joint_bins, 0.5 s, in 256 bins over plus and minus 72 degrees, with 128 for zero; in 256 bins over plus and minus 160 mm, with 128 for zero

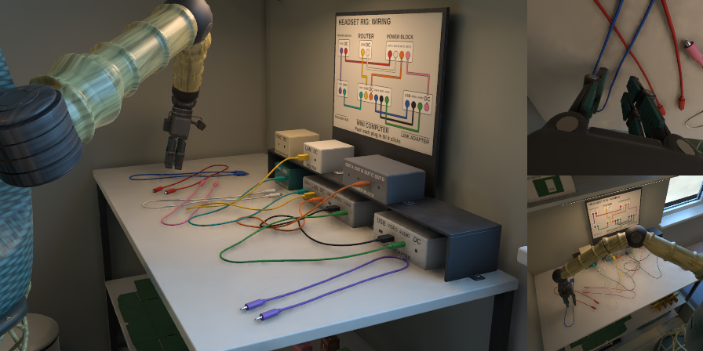R joints 113 1 36 62 -25 -63 82, 903 60 55, -12 17 -98, -80 -60 0, 34. Torso joints 559. Camera -560 -874 464, 89 38 -26, 39 -92 -1

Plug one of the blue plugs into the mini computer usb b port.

125 128 128 128 126 131 131 41 129
